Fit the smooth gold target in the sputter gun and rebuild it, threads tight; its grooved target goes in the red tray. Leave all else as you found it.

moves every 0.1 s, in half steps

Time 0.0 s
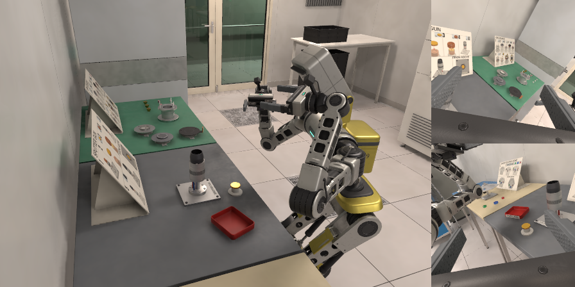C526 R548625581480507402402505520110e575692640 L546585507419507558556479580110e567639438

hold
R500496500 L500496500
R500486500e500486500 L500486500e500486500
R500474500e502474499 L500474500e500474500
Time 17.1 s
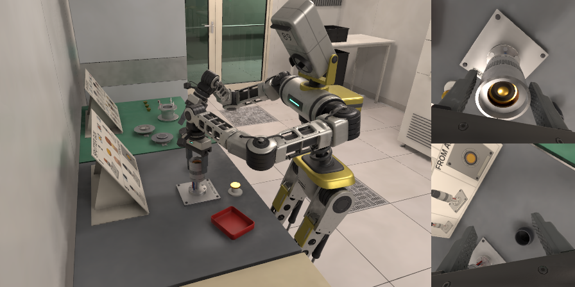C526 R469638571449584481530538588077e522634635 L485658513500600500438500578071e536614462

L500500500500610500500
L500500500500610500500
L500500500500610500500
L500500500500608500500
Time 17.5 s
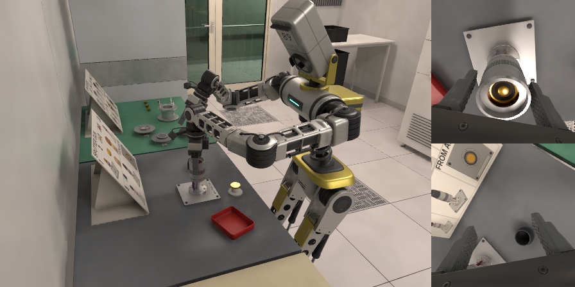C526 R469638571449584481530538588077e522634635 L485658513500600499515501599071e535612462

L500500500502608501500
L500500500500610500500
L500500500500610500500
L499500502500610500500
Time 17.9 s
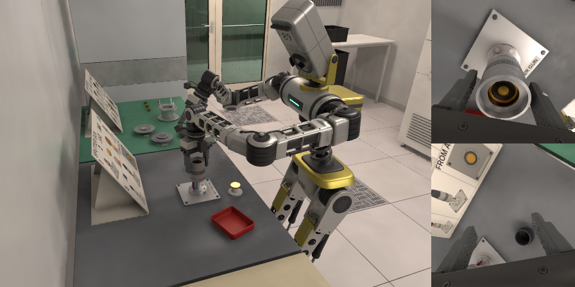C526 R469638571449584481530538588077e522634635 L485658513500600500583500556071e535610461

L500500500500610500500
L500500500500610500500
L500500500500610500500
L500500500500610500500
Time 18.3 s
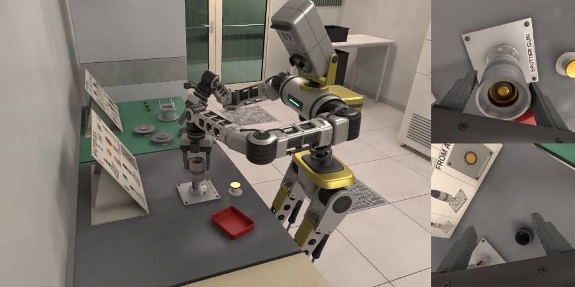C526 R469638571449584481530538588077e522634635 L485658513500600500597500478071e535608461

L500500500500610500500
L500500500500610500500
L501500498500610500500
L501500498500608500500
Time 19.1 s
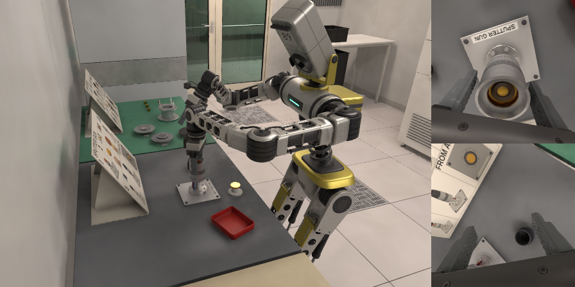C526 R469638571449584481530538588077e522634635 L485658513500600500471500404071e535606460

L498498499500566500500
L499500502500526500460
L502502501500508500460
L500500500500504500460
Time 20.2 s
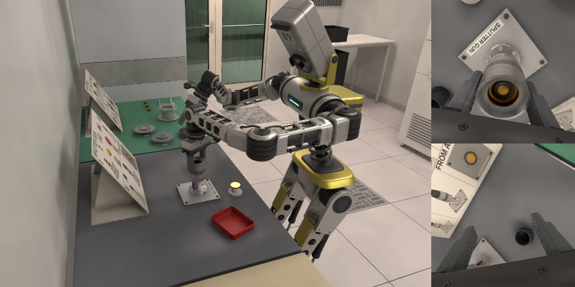C526 R469638571449584481532539586077e522634635 L485658513500600500445500416058e535606461

R500500500463562485500e500488509 L500500500500408500500
R500500500455574483500e500496504 L500500500500390500500
R500500500455574483500e500500500 L500500500500390500500
R500500500456574481500e499502497 L500500500500390500500
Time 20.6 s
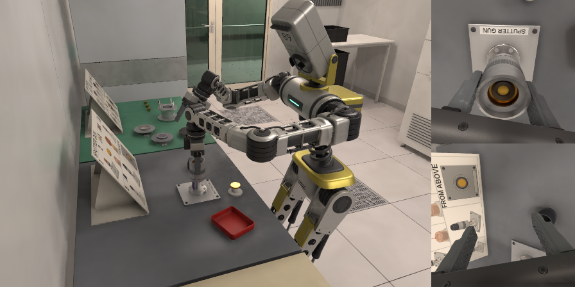C526 R469638571449584481574554540077e521633636 L485658513500600500523500403058e535607461

R500500500457570482500 L500500500500388500500e498510504
R500500500473544490500 L500500500500388500500
L500500500500390500500
R500498500498502499500 L500500500500390500500
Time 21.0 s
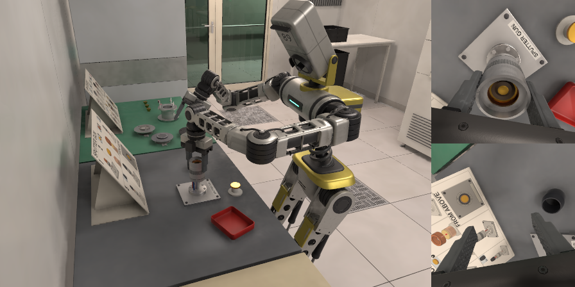C526 R469638571449584481584553510077e521635634 L485658513500600500587500451058e535608461

L500500500500390500500
L500500500500390500500
L500500500500388500500
L500500500500388500500
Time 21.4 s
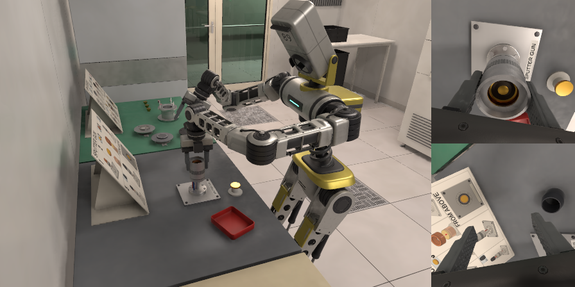C526 R469638571450584480585553509077e521635634 L485658513500600500595500532058e535609461

L500500500500390500500
L500500500502390501500
L500500500502390501500
L500500500500390500500e500512504
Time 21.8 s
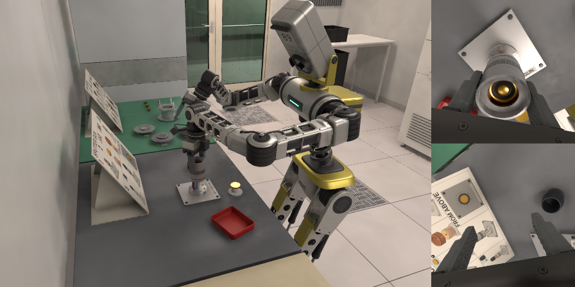C526 R469638571450584480585553510077e521635634 L485658513500600500541500591058e535610461

L500500500500390500500
L500500500500388500500
R500502500 L498500499500388500500
L498500499500390500500
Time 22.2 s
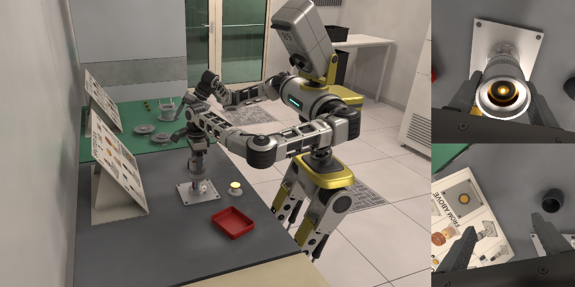C526 R469638571450584480584553510077e522634634 L485658513500600500460500592058e535612462

L498500499500390500500
L498500499500390500500
L498500499500390500500
L498500499500388500500
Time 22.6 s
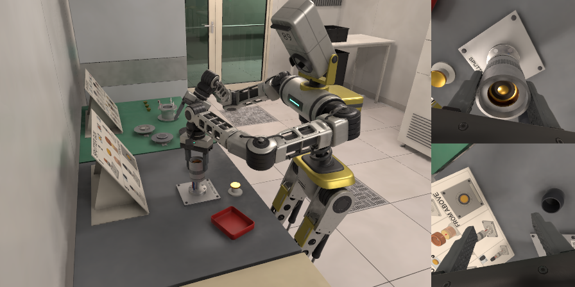C526 R469638571450584480584553510077e522634634 L485658513500600500406500533058e536614463

L498500499500388500500
L498500499500390500500e503516504
L500500500500398500500
L500500500500434500500
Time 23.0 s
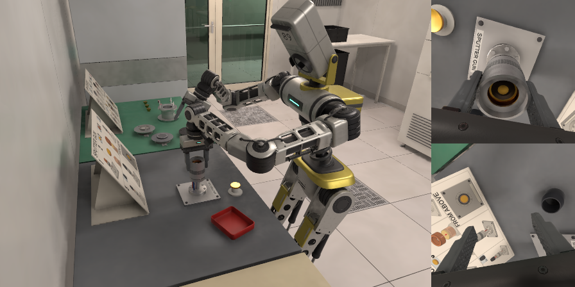C526 R469638571450584480585553510077e522634634 L485658513500600500409500459058e536617463

hold
hold
hold
L500500500500502500512
L500500500500510500500
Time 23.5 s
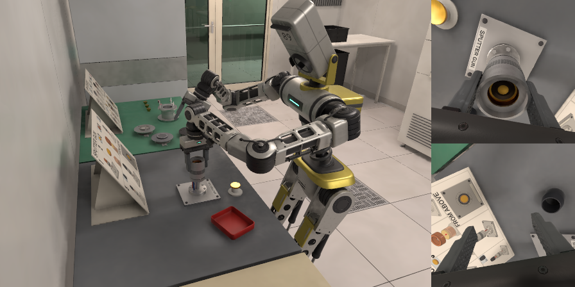C526 R469638571450584480584553510077e522634634 L485658513500600500411500455062e536617464

L500500500500544500500
L501500498500580500500
L499500497500598500500
L500500500500600500500
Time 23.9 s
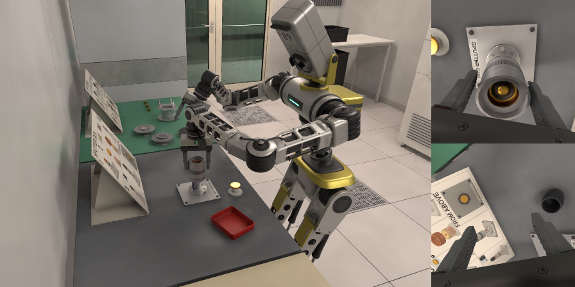C526 R469638571450584480584553510077e522634634 L485658513500600500400500504070e536616463

L500500500500600500500
L500500500500602500500
L500500500500602500500
L500500500502594501500
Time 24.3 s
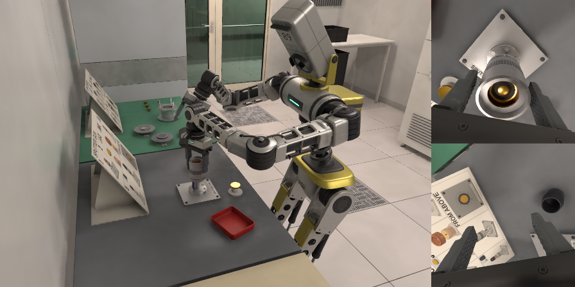C526 R469638571450584480584553510077e522634634 L485658513500600500430500571070e535613462

L500500500502560501500
L500500500500524500460
L499500502500506500460
L499500502500502500460
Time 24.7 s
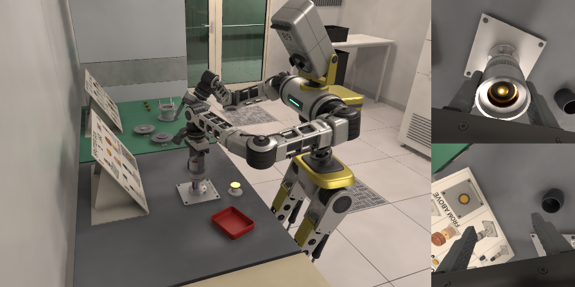C526 R469638571450584480585553510077e522634634 L485658513500600500452500588057e536613462

L500500500500502500490
L500500500500500500490
L500500500500500500490
hold
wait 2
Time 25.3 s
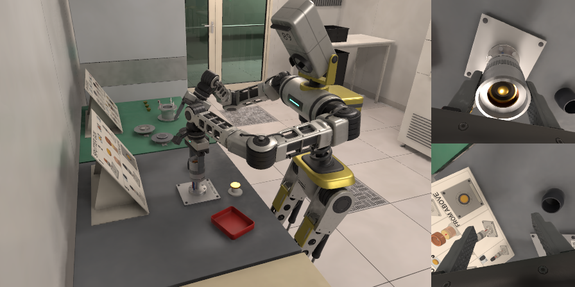C526 R469638571450584480584553510077e522634634 L485658513500600500453500588058e536613462

L500498500500456500500
L500496500500412500500
L500496500500398500500
L500494500500396500500
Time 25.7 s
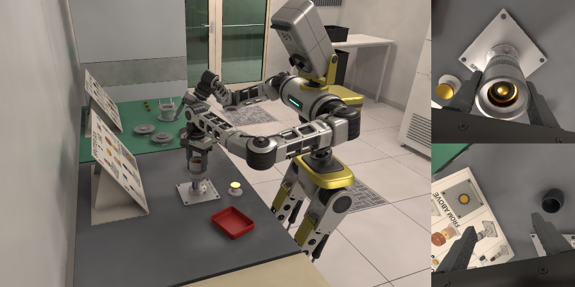C526 R469638571450584480585553510077e522634634 L485658513500600500416500554058e536614462

L500494500500396500500
L500494500500396500500e502516505
L500494500500396500500
L500494500500402500500
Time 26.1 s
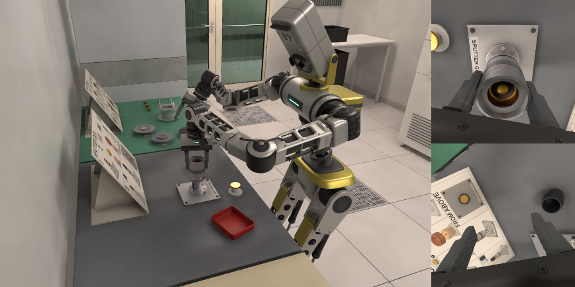C526 R469638571450584480584553510077e522634634 L485657513500600500402500479058e536617463

L500498500500438500500
hold
hold
L500500500500500500500
L500498500
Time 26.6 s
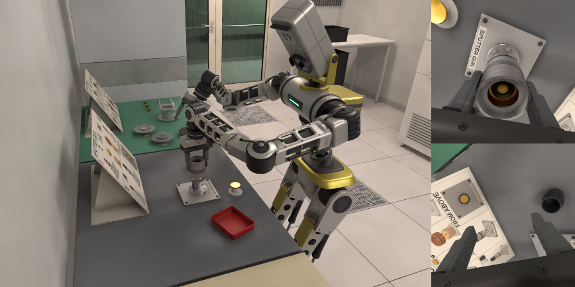C526 R469638571450584480584553510077e522634634 L485657513500600500411500453058e536617463

L500490500
L500480500
L500466500
R501500498 L500452500
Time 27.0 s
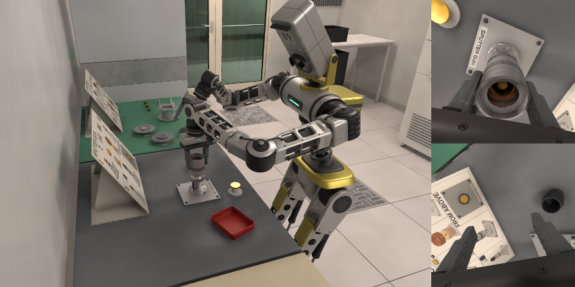C526 R469638571450584480585553510077e522634634 L485653513500600500411500453058e535616464

R505502487502500496500 L502442501e495458497
R510504469504500493497e479490475 L501442498e495440493
R517508443505502487500e463476458 L499450484500498500500e501442485
R523512422507502479500e453462443 L497460467500496500500e509452475
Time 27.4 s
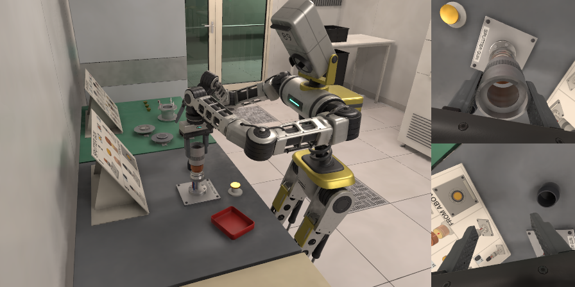C526 R471639564455587483587547510074e517632629 L485642512499600500412499453058e535605462

R526514408509502475500e449452430 L496478439500492500500e518458457
R529514402509504475500e453450418 L497494415500488500500e525476443
R530514400510504473500e461454411 L498514406501486498500e531502442
R530512400510502473497e468448411 L497534408501486498500e532516449
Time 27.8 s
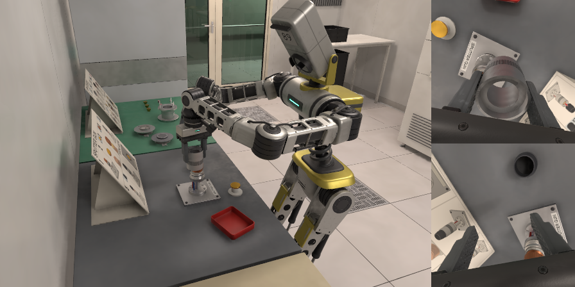C526 R476642543472595490595529510074e507622612 L484640495500600500416500446058e540600451

R532514401510502473500e476446408 L495552411500486500500
R531514403509504475500e488462403 L497564417499486502500
R529514407508502477500e497466403 L496570421500486500500
R525516414507502479500e506474412 L496572421498486499500
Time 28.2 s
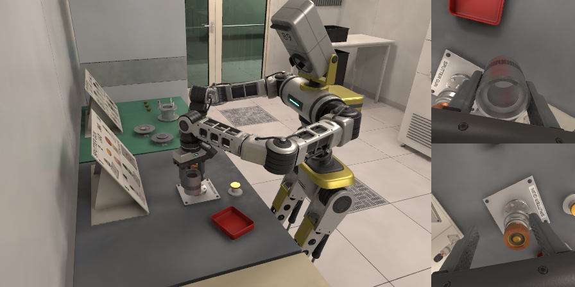C526 R483646522491600497599509510071e503612591 L483654477500600500422500438058e546606442

R518524437504502484500 L496570421498486499500
R512534461501502489500 L498570422499488502500
R507538483500500496500 L498566431499488502500
R502538496 L499558443500488500500
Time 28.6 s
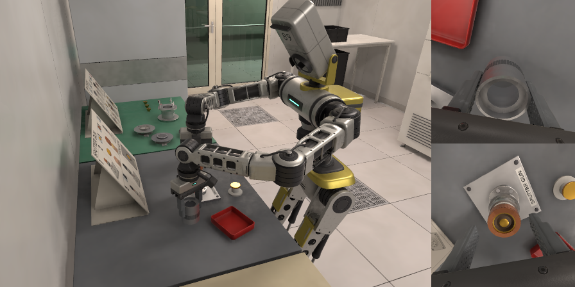C526 R485652513500600500600500509071e505613580 L482670460500600500428500430058e551613438

R500530500 L497544462
R499520502 L500530479
R500510500 L499518493499498502500
R500502500 L499508497
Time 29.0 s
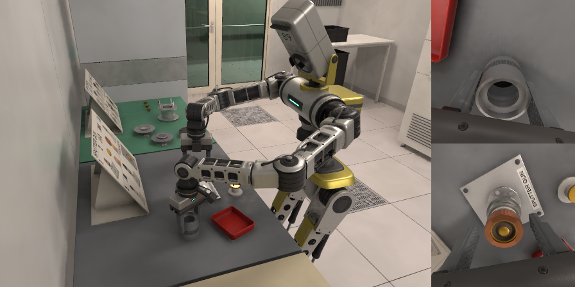C526 R485657513500600500600500509071e505615581 L482678455500600500431500428058e552616438

L500502500500500500500
hold
hold
hold
R501500503 L502500501500500500525
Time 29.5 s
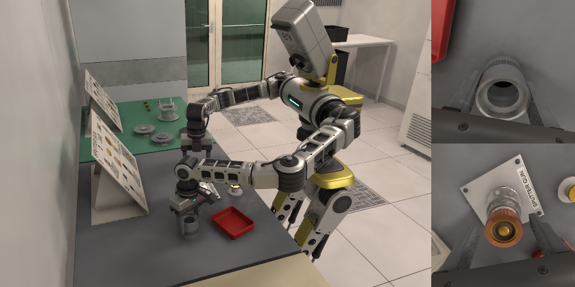C526 R485657512500600500600500509071e505615581 L482678455500600500431500428058e552616438

R501500503500500500460
R502500501500500500460 L500500500
R500500500500500500460
R500500500500500500490
